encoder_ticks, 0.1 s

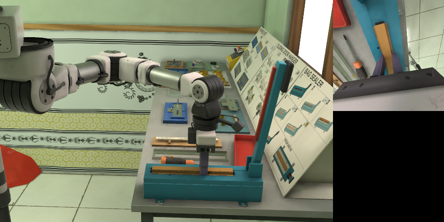R joints -56 85 91 118 94 91 -45, 667 -30 896, 0 -1 -100, -31 -95 1, 20. Torso joints 662. Base. Camera 311 -921 1423, 25 90 -36, 96 -27 1
1415,3018,3082,3396,3122,3085,1535,20,662,0,0,2048

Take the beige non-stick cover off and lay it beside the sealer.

1415,3019,3080,3396,3120,3086,1535,16,662,0,0,2048
